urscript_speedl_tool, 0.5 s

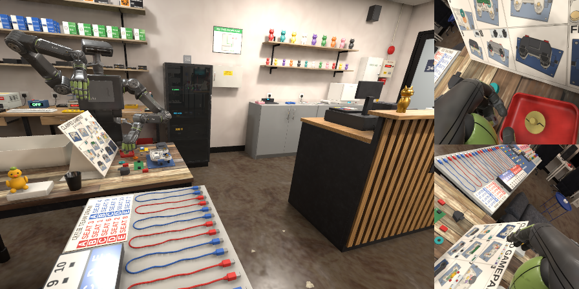R -710 137 1131, 0 100 0, 41 0 -91, 96, tips 15 -12 123, 21 106 124, 4 106 125, -13 107 122, -28 104 102. L -523 477 1175, -1 100 2, 27 -2 96, 7, tips 17 -31 106, 18 -63 108, 6 -43 74, -10 -40 66, -21 -39 60. Base. Camera 1244, 1 32 95, 100 -4 0

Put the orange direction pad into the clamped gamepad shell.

speedl(in_tool([0.001, 0.000, 0.000, 0.00, 0.00, 0.00]), a=5) # right
rq_move(0) # right
set_thumb([0.000, 0.000, 0.000]) # right
set_index([0.000, 0.000, 0.000]) # right
set_middle([0.000, 0.000, 0.000]) # right
set_ring([0.000, 0.000, 0.000]) # right
set_little([0.000, 0.000, 0.000]) # right
speedl(in_tool([-0.102, -0.038, 0.006, 0.01, -0.03, 0.71]), a=5) # left
rq_move(237) # left
set_thumb([0.000, 0.000, 0.000]) # left
set_index([0.000, 0.000, 0.000]) # left
set_middle([0.000, 0.000, 0.000]) # left
set_ring([0.000, 0.000, 0.000]) # left
set_little([0.000, 0.000, 0.000]) # left
set_base([0.000, 0.000, 0.000])
